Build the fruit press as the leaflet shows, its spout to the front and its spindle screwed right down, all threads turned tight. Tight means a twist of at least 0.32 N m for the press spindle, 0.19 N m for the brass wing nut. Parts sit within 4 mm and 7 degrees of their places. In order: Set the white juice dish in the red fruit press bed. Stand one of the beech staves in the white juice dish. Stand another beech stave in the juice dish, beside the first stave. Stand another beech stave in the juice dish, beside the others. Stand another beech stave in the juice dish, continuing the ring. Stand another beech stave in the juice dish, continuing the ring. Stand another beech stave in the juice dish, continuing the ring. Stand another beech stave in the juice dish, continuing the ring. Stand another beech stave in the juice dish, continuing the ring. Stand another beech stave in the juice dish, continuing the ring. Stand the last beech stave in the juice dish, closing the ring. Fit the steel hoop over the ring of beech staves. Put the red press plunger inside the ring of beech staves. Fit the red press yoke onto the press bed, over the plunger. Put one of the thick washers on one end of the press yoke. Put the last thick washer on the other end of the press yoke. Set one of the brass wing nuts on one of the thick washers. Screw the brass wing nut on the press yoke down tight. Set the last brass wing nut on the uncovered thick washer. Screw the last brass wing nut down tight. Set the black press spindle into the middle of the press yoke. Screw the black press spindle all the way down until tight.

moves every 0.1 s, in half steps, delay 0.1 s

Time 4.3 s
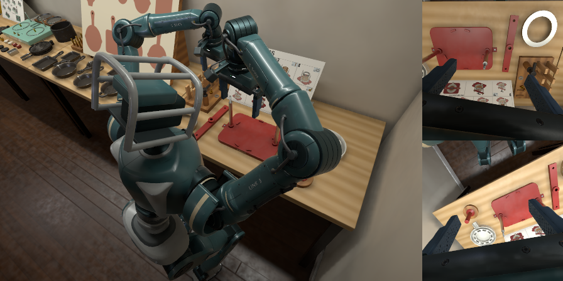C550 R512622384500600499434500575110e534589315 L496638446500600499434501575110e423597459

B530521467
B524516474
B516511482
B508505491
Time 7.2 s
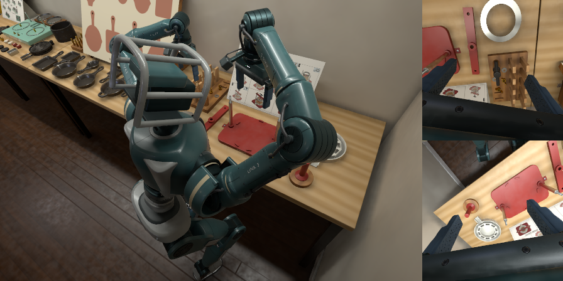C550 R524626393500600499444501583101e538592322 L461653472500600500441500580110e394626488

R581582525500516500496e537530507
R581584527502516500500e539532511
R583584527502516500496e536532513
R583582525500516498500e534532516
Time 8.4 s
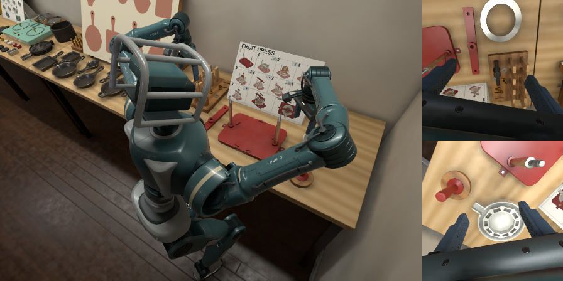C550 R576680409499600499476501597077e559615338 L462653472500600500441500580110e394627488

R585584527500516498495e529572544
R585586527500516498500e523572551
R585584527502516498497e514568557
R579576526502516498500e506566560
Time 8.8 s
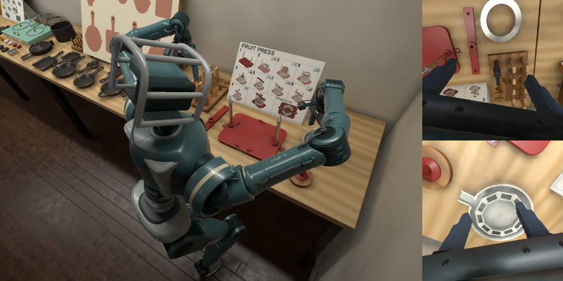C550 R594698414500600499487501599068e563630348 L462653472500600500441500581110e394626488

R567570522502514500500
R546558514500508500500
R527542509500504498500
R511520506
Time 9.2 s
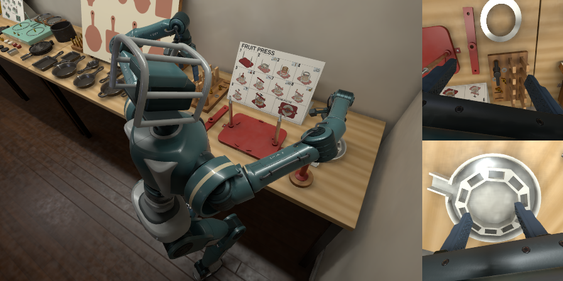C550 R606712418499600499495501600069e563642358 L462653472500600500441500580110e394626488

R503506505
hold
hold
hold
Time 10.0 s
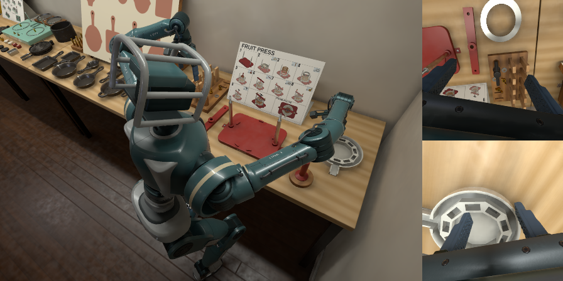C550 R608714417500600500495500600069e563644358 L461653472500600500441500580110e394626488

R548504460500488500500
R543506463500490500500
R529506475500492500500
R515504484 L500500500
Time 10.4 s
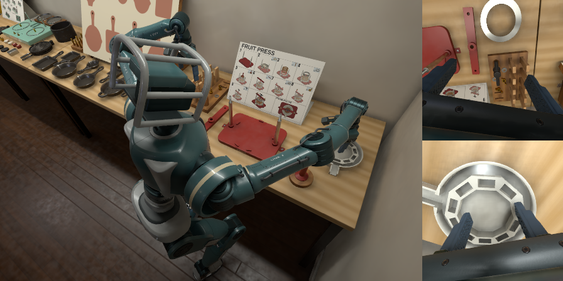C550 R617715409500600500487500599069e564647357 L462653472500600500441500580110e394626488

hold
hold
hold
R507506497
R509514494
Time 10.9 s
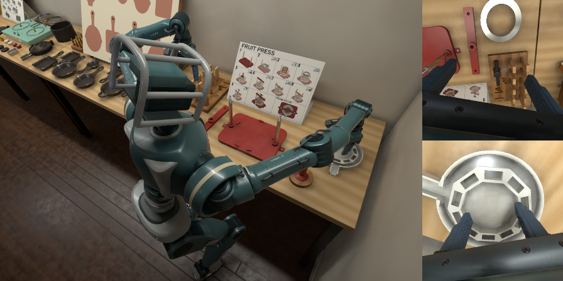C550 R618715408500600500486500599069e564648357 L462653472500600500441500580110e394626488

R507526495502500500500
R505530497
R502532498
R500526500
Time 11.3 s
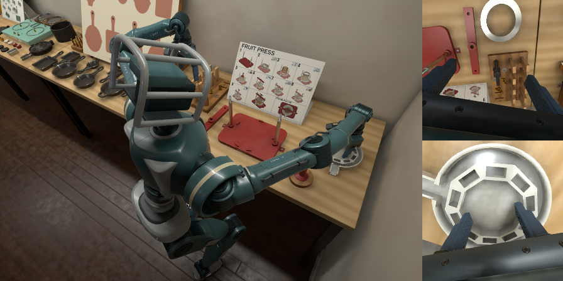C550 R620720407500600501486499599069e564652358 L462653472500600500441500580110e394626488

R500518500
R500506500500500498525
R500502502
R500502500
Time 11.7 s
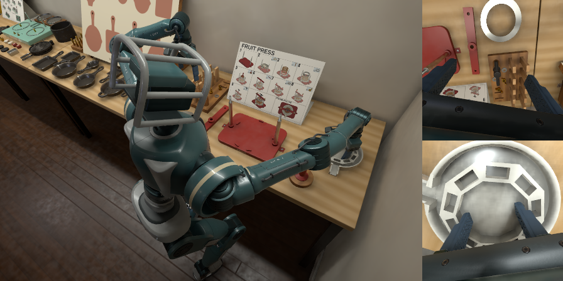C550 R620723407500600501486499599075e564653358 L462653472500600500441500580110e394626488

hold
R500500500
hold
R500494500
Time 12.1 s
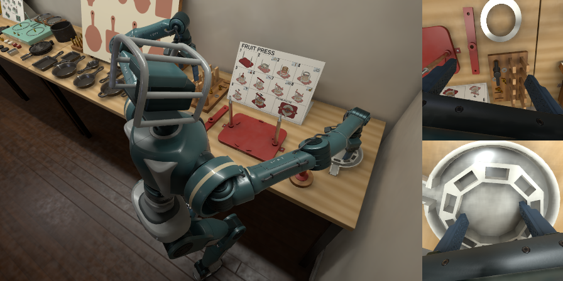C550 R620723407500600501486499599082e564653358 L462653472500600500441500580110e394626488

R498476500
R491450503
R481412507
R468390510500500500500
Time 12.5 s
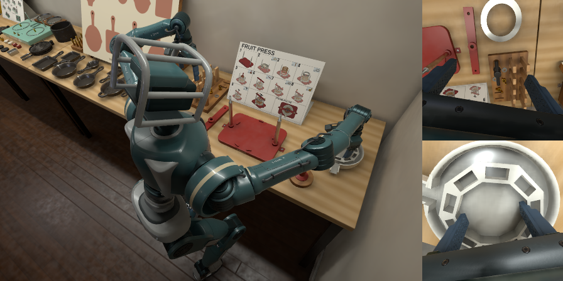C550 R618716408500600501486500599082e565647355 L462653472500600500441500580110e394626488

R461376513e493418481
R459372515e486420487
R457370513500502500500e485426491
R457374513e481434495
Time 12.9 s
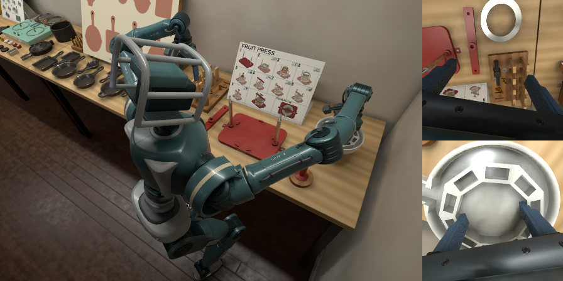C550 R610691410501600500487500599082e563631351 L462653472500600500441500580110e394626488

R457374513
R461382513
R474422510
R489470502
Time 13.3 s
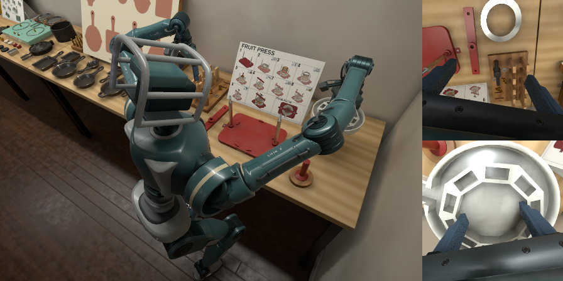C550 R602669413501600501487500599082e559621351 L462653472500600500441500580110e394626488

R500494498
hold
hold
R477464506500502500500
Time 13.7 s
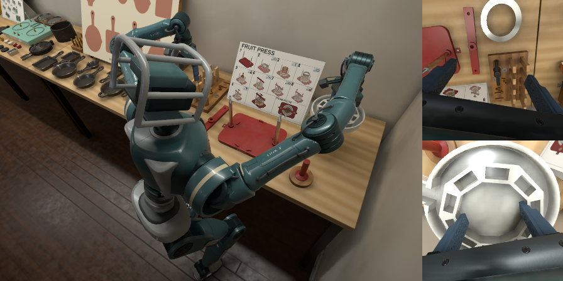C550 R603669413500600500487500599082e559621351 L462653472500600500441500580110e394626488

R451424516
R418410526500502500500
R396430534500502500500
R388462537498504500500e472456497
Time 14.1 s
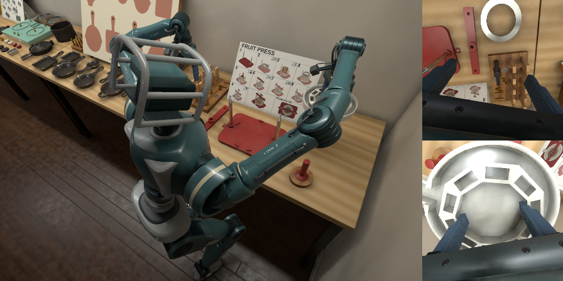C550 R588656418500600500489500599082e554613351 L462653472500600500441500580110e394626488

R382480538e471460501
R380492537500504502500e473468505
R377496539e471472513
R381494540500504500500
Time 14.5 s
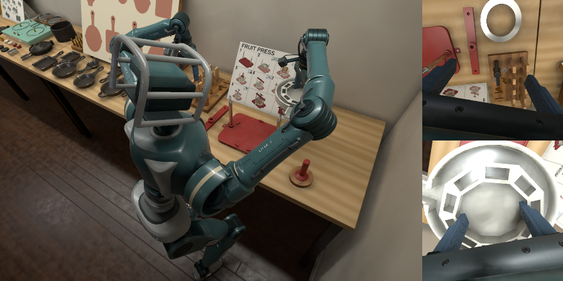C550 R563654426500600500492500600082e548605352 L462653472500600500441500580110e394626488

R379494539
R382504538500502502500
R390516535500504502500
R414538529e474492532
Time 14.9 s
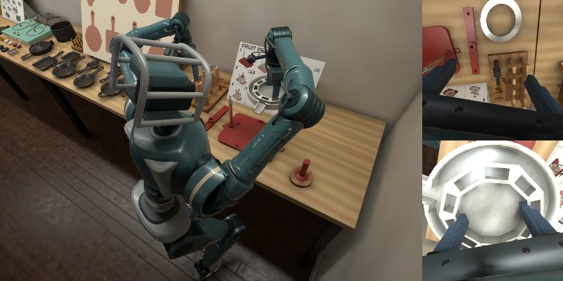C550 R539656434501600500495500600082e542602358 L462653472500600500441500580110e394626488

R437554521
R468566510
R485574505
R496578501
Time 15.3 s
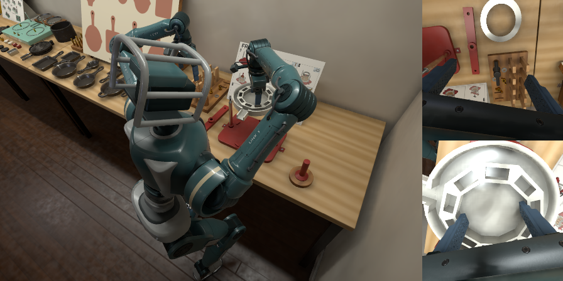C550 R530670437501600500495500600082e541604363 L462653472500600500441500580110e394626488

R500578500e512522514
R500576500
R500578500500502500500
R500576500
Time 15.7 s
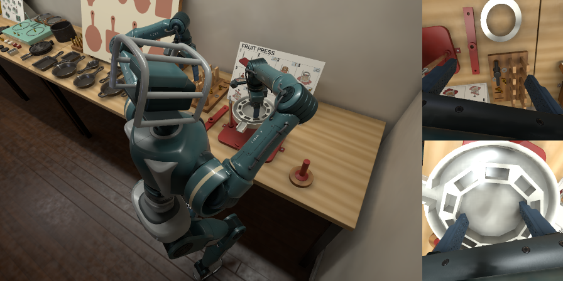C550 R530688437501600501496500600082e544609366 L462653472500600500441500580110e394626488

R500576498
R500576498e506528521
R500576500e504530523
R500566500e504528521
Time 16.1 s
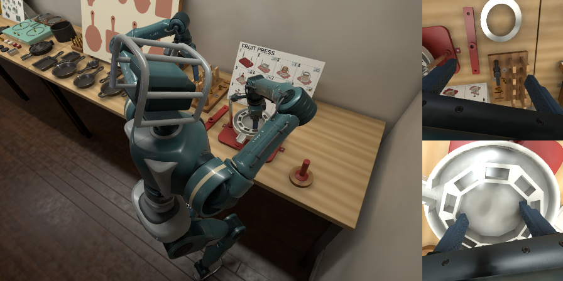C550 R530706437501600501496499600082e546616371 L462653472500600500441500580110e394626488

R500550500e503524515
R500526500
hold
R500494500
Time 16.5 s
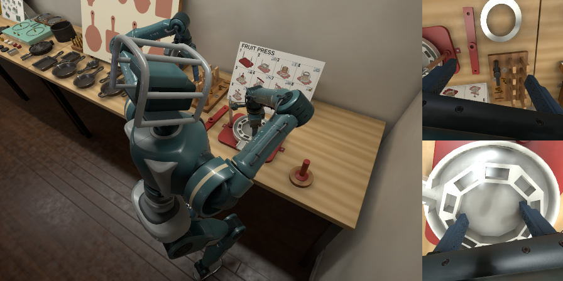C550 R530714437501600501496499600082e546620374 L462653472500600500441500580110e394627488

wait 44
R501494496
R501496494
R501496494
R501496496502500500500
